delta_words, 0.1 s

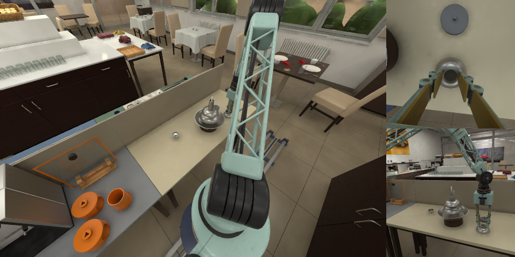R 348 817 931, 0 100 0, 72 0 69, 44. Camera 1634, 0 76 65, 100 0 0

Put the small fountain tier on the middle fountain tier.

R left 3 up 43 near 2 tipaway 0 close 13
